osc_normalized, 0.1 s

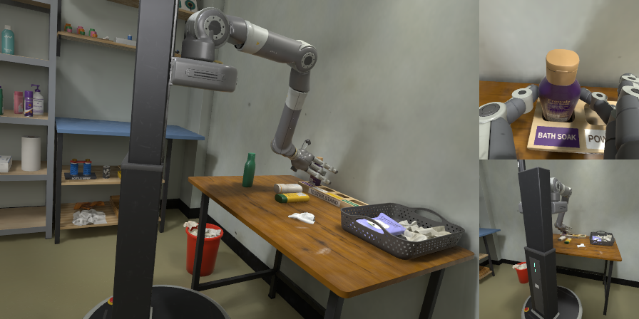R 701 338 853, 85 29 -45, 33 -95 0, 60, tips 0 -43 176, 30 102 174, 0 40 178, -30 95 176. Base. Camera -46 -1096 1162, 23 95 -19, 97 -21 13

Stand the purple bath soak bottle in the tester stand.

[0.000, 0.000, 0.000, 0.000, 0.000, 0.000, 0.13, 0.000, -0.011, 0.001, 0.000, 0.000, 0.000, 0.000, 0.012, 0.000, 0.000, 0.000, 0.000, 0.000, 0.000, 0.000]
